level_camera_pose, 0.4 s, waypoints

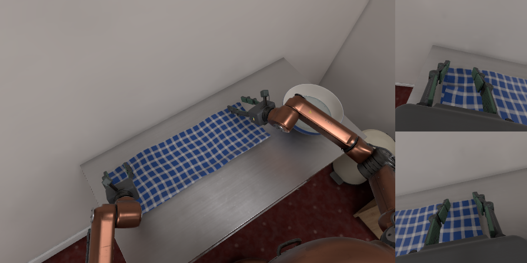R 184 1026 702, -51 57 64, 79 1 62, 68. L -302 1026 389, -37 57 73, 89 -2 46, 67. Camera 1088, 1 88 48, 100 -1 0
R546756425449557564579501562068 L424756347463557573589498546067

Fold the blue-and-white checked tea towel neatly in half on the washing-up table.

R554740413449557564579502562087 L432740336463558573589499546086
